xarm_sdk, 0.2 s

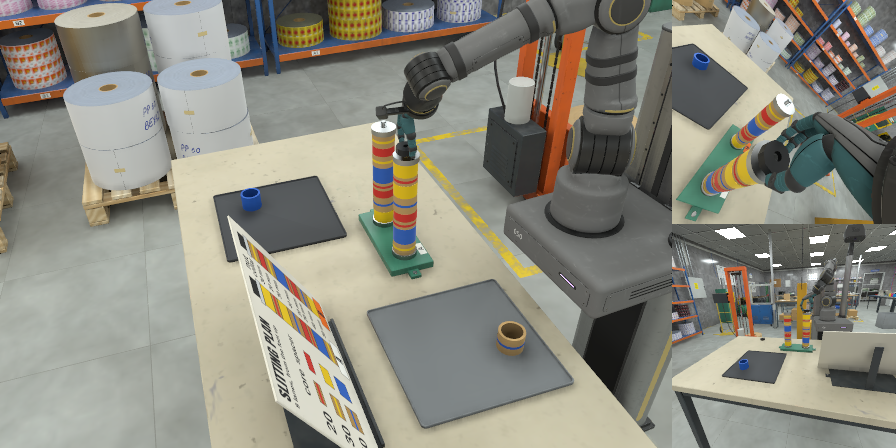R 359 -191 1068, 0 0 -100, -28 -96 0, 37, tips 7 13 104, 20 63 105, 3 62 105. Base. Camera 824 749 1646, -25 -77 -59, -94 35 -5
arm.set_servo_cartesian([358.6, -190.7, 1068.2, 179.8, 0.0, -16.4])
arm.set_gripper_position(394)
arm.move_thumb(7.5, 12.6, 104.1)
arm.move_index(19.9, 63.4, 105.3)
arm.move_middle(2.9, 61.8, 105.0)
base.move(0.0, 0.0, 0.0)

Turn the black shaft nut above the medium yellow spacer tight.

arm.set_servo_cartesian([358.8, -190.3, 1068.2, 179.8, 0.4, -15.8])
arm.set_gripper_position(577)
arm.move_thumb(11.5, 2.6, 104.1)
arm.move_index(18.9, 73.4, 105.3)
arm.move_middle(2.9, 72.8, 105.0)
base.move(0.0, 0.2, 0.0)
